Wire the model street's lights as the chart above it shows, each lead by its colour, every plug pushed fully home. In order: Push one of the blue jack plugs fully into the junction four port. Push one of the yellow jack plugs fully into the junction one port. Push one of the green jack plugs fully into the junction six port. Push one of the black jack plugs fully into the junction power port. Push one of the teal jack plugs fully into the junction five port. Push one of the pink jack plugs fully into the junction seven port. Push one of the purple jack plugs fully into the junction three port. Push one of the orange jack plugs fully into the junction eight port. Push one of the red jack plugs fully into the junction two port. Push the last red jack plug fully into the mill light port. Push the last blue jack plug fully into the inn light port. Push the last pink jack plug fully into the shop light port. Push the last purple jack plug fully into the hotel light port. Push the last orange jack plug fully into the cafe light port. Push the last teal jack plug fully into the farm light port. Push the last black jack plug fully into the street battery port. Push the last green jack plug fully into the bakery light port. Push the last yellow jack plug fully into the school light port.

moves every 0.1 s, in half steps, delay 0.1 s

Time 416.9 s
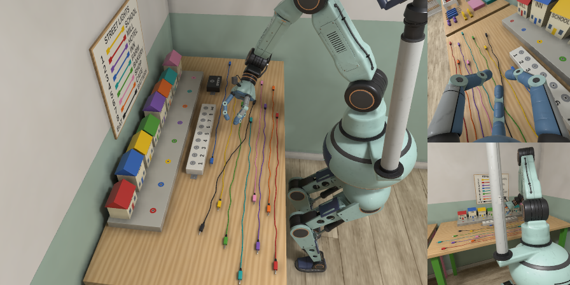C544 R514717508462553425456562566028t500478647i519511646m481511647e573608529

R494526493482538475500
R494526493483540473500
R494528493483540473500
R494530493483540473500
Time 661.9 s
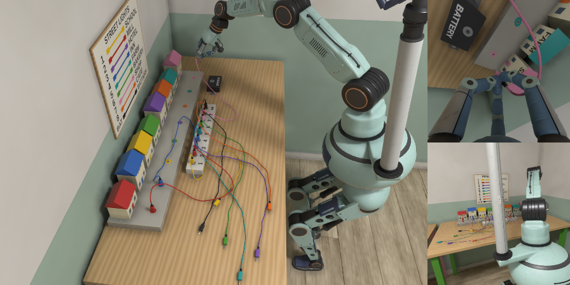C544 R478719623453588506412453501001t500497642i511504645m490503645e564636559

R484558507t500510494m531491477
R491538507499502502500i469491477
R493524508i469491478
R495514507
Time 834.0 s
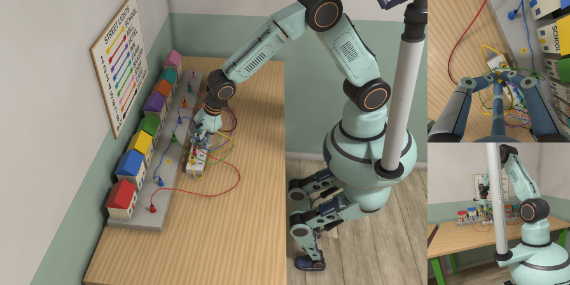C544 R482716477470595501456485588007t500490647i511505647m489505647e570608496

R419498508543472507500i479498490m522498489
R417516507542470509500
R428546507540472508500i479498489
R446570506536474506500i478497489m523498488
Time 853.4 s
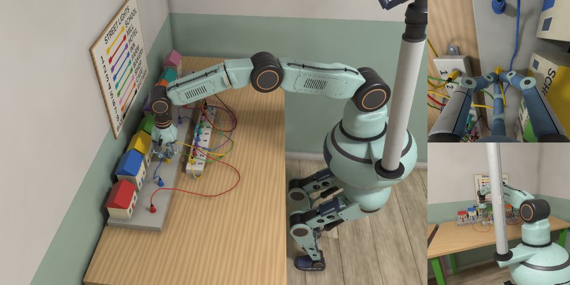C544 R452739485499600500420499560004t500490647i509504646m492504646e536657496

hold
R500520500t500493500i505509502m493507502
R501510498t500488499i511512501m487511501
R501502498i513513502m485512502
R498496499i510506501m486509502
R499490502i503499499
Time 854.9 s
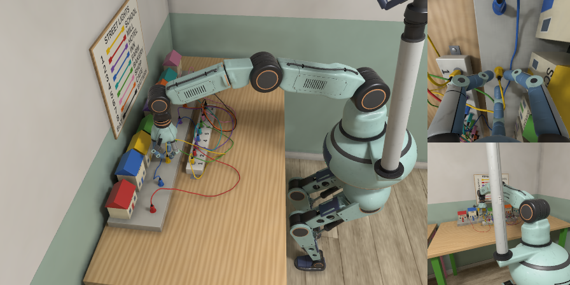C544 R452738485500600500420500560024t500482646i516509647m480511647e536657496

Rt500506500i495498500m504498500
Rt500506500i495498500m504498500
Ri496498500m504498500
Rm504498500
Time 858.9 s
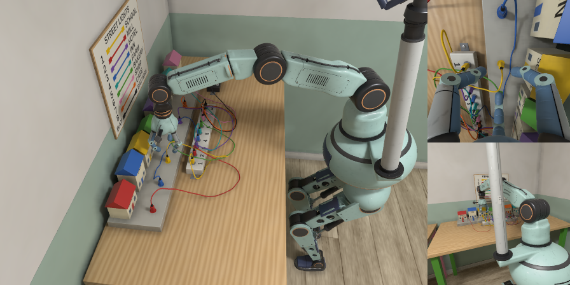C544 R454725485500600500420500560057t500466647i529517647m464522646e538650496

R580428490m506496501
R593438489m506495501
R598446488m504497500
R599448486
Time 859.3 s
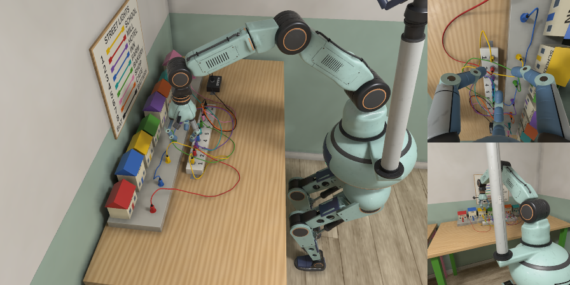C544 R472710482499600500420499560053t500466647i529517647m469518647e553624497

R589454489
R575462490
R553474492
R532486496
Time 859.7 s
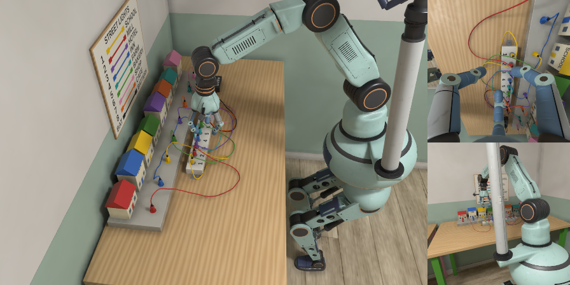C544 R491701480499600500420499560052t500466647i529517647m470517647e569608498

R516494498
hold
hold
hold
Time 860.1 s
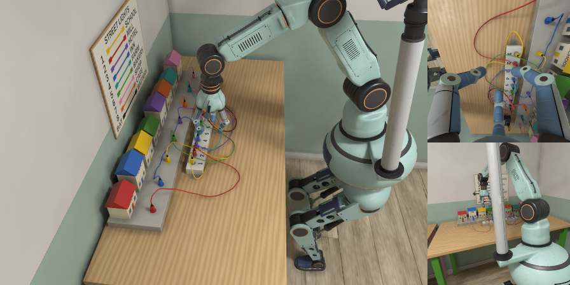C544 R494699480500600500420500560052t500466647i529517647m470517647e573605498

hold
hold
hold
hold
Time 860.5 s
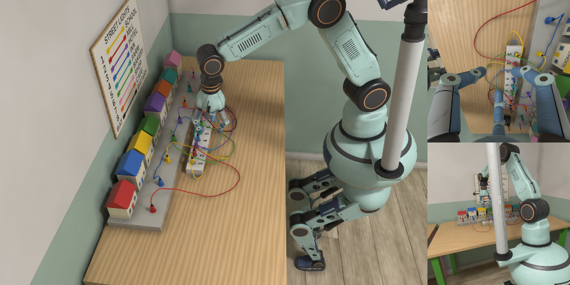C544 R494699480500600500420500560052t500466647i529517647m470517647e573605498

hold
hold
hold
hold
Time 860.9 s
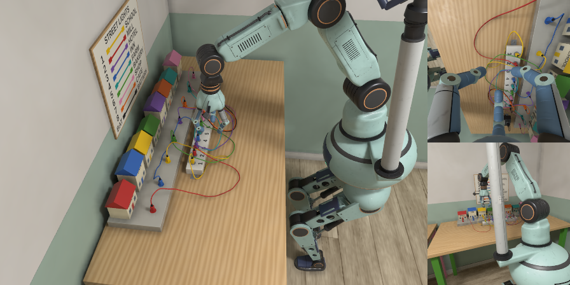C544 R494699480500600500420500560052t500466647i529517647m470517647e573605498

done
